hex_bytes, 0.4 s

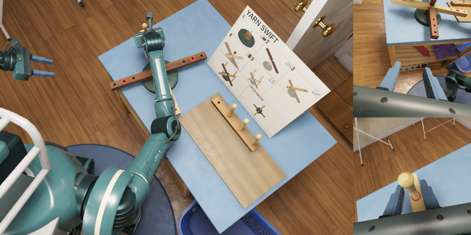R -126 953 709, -23 67 71, 95 0 31, 34. L -478 917 524, 72 67 19, 25 1 -97, 45. Base. Camera 1074, 0 94 34, 100 0 0

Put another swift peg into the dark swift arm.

6D37D75C277A804871B1E800800800800800800961800800800
